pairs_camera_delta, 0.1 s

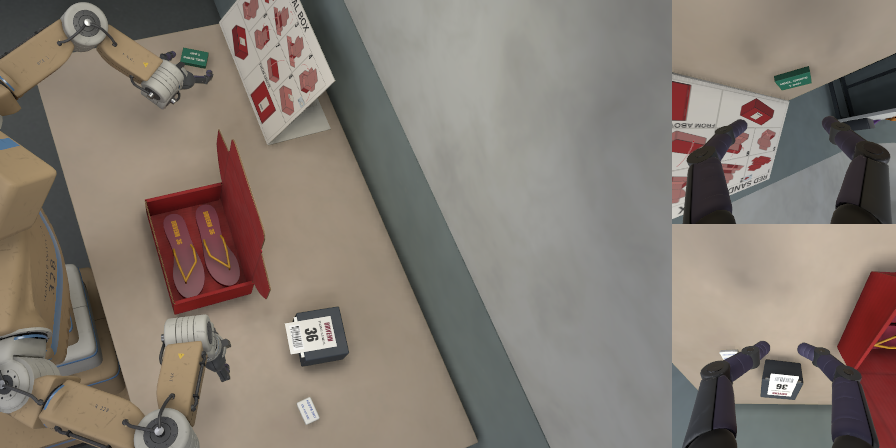R -253 293 1595, 5 30 95, -33 -90 30, 32, tips 0 -25 146, 0 24 146. L -385 -423 1906, 13 -46 88, -89 -44 -10, 89, tips 0 53 146, 0 -52 147. Base. Camera 1760, 19 -38 -91

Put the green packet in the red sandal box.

R: position x=+0 y=+0 z=+0 rotation rx=+0.0 ry=-0.1 rz=+0.0 grip=-1 thumb thumb_x=+0 thumb_y=+0 thumb_z=+0 index index_x=+0 index_y=+0 index_z=+0 | L: position x=+1 y=-49 z=+25 rotation rx=+3.2 ry=-1.0 rz=-14.3 grip=+1 thumb thumb_x=+0 thumb_y=-1 thumb_z=+1 index index_x=+0 index_y=+0 index_z=+0
